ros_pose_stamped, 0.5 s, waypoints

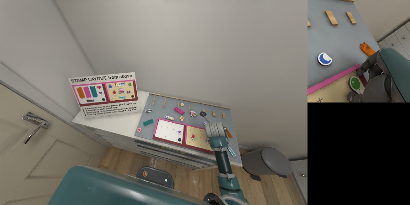R 435 -298 35, 0 0 -100, 56 -83 0, 21, tips 15 23 124, 15 73 125, 6 45 63, -10 42 56, -22 42 51. Base. Head 14 54. Camera 123 14 696, 57 14 -81, 24 -97 0
pose: {position: {x: 0.4351, y: -0.2976, z: 0.0353}, orientation: {x: 0.956, y: 0.295, z: -0.002, w: 0.001}}
gripper: {position: 0.0210}
thumb: {thumb_x: 0.0152, thumb_y: 0.0228, thumb_z: 0.1243}
index: {index_x: 0.0149, index_y: 0.0727, index_z: 0.1251}
middle: {middle_x: 0.0065, middle_y: 0.0450, middle_z: 0.0631}
ring: {ring_x: -0.0102, ring_y: 0.0417, ring_z: 0.0561}
little: {little_x: -0.0219, little_y: 0.0416, little_z: 0.0513}
base: {forward: 0.0000, left: 0.0000, turn_left: 0.000}
head: {pan: 0.245, tilt: 0.942}

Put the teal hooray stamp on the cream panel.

pose: {position: {x: 0.4345, y: -0.2990, z: 0.0562}, orientation: {x: 0.950, y: 0.311, z: -0.003, w: 0.000}}
gripper: {position: 0.0141}
thumb: {thumb_x: 0.0156, thumb_y: 0.0260, thumb_z: 0.1238}
index: {index_x: 0.0154, index_y: 0.0694, index_z: 0.1247}
middle: {middle_x: 0.0065, middle_y: 0.0440, middle_z: 0.0737}
ring: {ring_x: -0.0102, ring_y: 0.0402, ring_z: 0.0657}
little: {little_x: -0.0209, little_y: 0.0386, little_z: 0.0593}
